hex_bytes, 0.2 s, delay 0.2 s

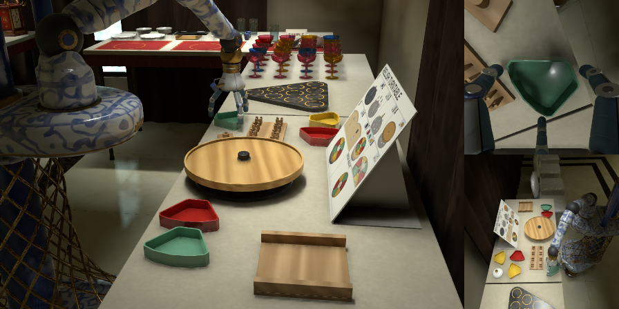R -11 538 1617, 0 100 0, -35 0 94, 134, tips 0 -75 147, 64 37 147, -64 38 147. Base. Camera 574, -1 39 92, 100 2 0

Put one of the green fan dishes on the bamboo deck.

7F98047FF8008008000EE800800800800800800800800800800800800
